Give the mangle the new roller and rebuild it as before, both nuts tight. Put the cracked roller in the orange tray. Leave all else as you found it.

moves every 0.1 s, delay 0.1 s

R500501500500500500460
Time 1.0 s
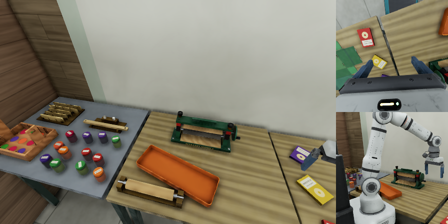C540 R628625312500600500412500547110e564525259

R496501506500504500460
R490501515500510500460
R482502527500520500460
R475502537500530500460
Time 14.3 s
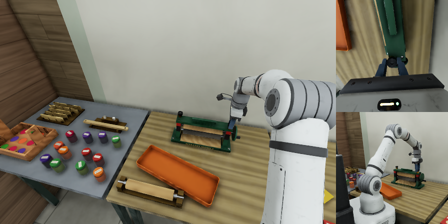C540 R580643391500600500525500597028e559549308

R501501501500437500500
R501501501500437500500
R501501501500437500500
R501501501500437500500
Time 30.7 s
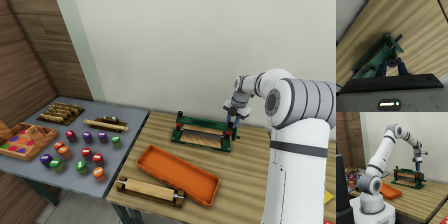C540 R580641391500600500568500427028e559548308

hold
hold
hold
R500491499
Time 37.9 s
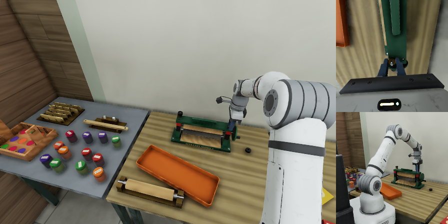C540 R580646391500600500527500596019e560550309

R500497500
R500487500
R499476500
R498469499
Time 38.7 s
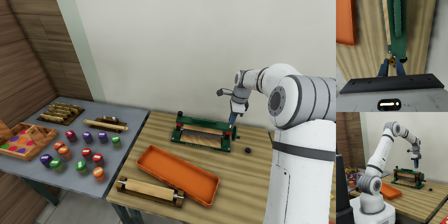C540 R577635388500600500527500596019e558545304

R472538476
R472544476
R473546478
R475548480
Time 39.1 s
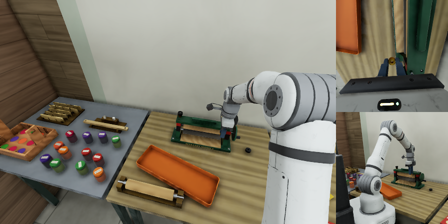C540 R565650379500600500527500596019e553542302

R478550482
R482552484
R487551488
R492544493
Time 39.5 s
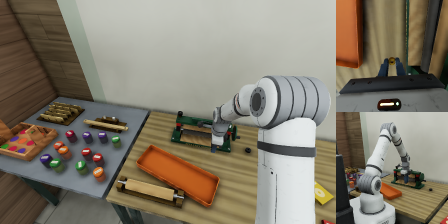C540 R557671372500600500527500596019e550546307

R496534497
R499522499
R500512500
hold
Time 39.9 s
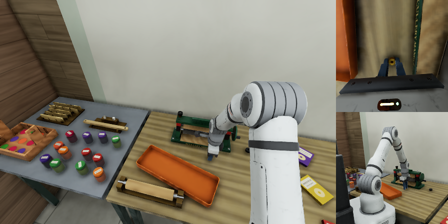C540 R555683371500600500527500596019e549552313

hold
hold
R500501500
R500501500500500500526
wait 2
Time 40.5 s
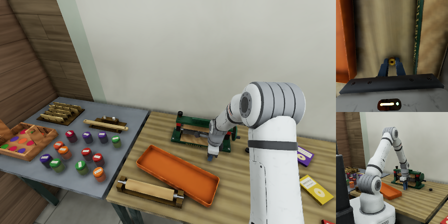C540 R555683371500600500527500596019e550553314

hold
hold
hold
hold
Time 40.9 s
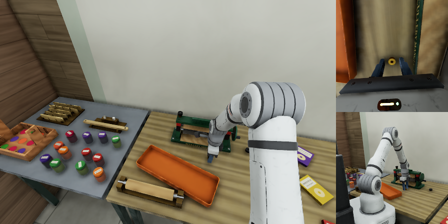C540 R555683371500600500527500596045e550553314

R500492500500501500500
R500480500500502500500
R498465502500506500500
R495455505500511500500
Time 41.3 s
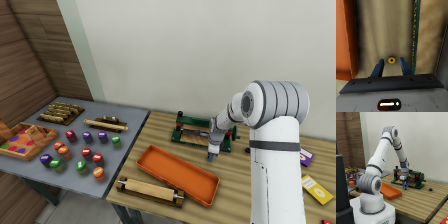C540 R555680371500600500528500596045e549551312

R490450511500515500500
R485450517500517500500
R481455522500518500500
R478461525500518500500
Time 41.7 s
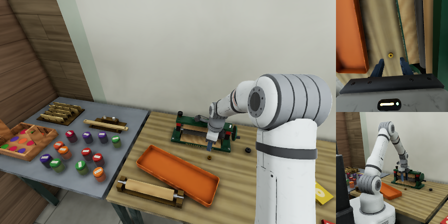C540 R552660376500600500546500589045e547543304

R475466529500519500500
R473470531500519500500
R471475533500519500500
R470478534500519500500
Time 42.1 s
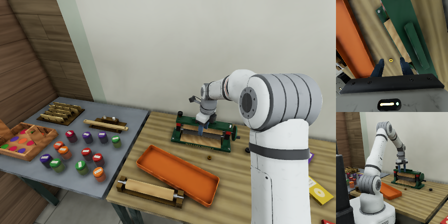C540 R542644387500600500568500573045e542544305

R468480537500519500500
R466482539500518500500
R465485539500517500500
R466488538500515500500
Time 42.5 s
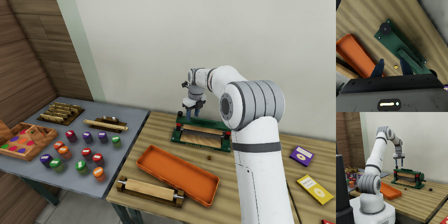C540 R530635403500600500585500553045e537553314

R472494531501511500500
R481500523501507500500
R490505512501504500500
R496508505
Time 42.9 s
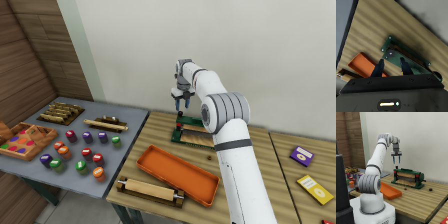C540 R518632416500600500593500538045e531567324

R499507501500500501500
hold
hold
hold
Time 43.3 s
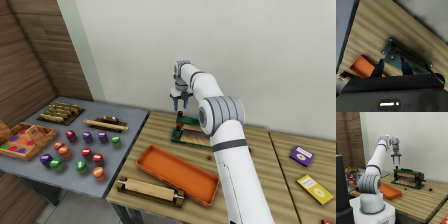C540 R517634417499600500593501536045e530569326

hold
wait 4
R500510499
R500520499
R500525499
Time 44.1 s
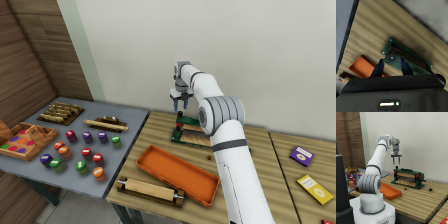C540 R517636417499600500593501537045e530569326

R500522500
R500514500
hold
hold
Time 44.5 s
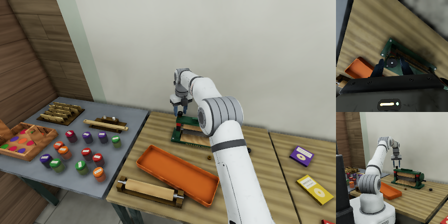C540 R517644417499600500593501537045e530570326

hold
hold
R500501499500500499473
hold
R500501500500500500500
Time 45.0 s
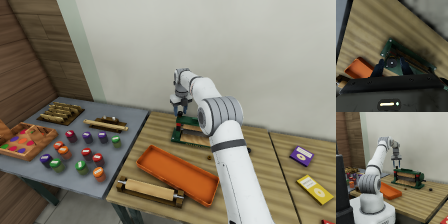C540 R517643417500600500593500536045e530570326

R500501500
hold
hold
R500501499500496500500
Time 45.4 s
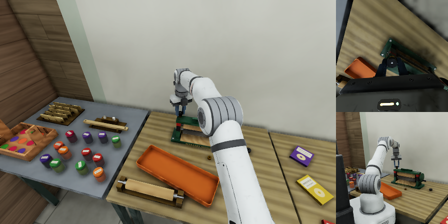C540 R517643417500600500593500536028e530570326

R500501500500475500500
R500501500500452500500
R500501500500439500500
R500501500500437500500
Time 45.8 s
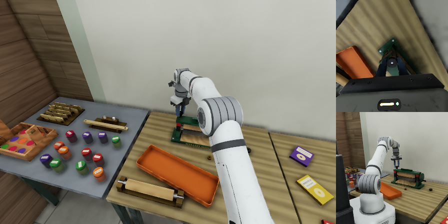C540 R517643417500600500569500573028e530570327

R500501500500437501500
R500501500500437501500
R500501500500437500500
R500501500499436500500
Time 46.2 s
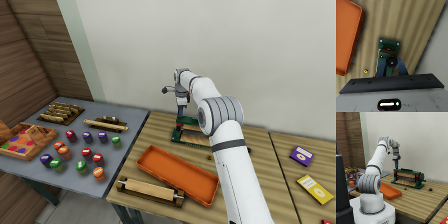C540 R517643417500600500486500599028e530570326

R500501500499436500500
R500501500499437500500
R500501500499437500500
R500501500499437500500
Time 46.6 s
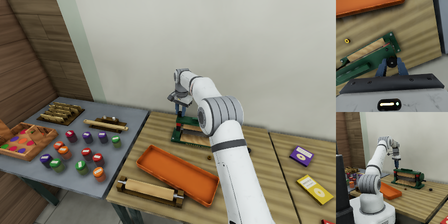C540 R517643417500600501414500551028e530570326

R500501500499437500500
R500501500499436500500
R500501500499436500500
R500501500499437500500
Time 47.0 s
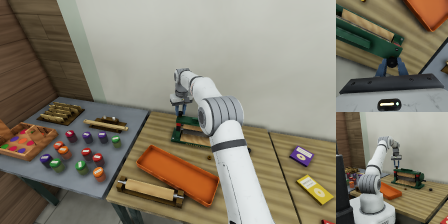C540 R517643417500600500407500464028e530570326

R500501500500437500500
R499501500500436500500
R499501500500436500500
R499501500500437500500
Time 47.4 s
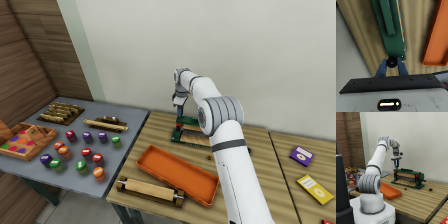C540 R517643417500600500470500405028e530570326

R499501500499437500500
R499501500499437500500
R499501500499436500500
R499500500499436500500
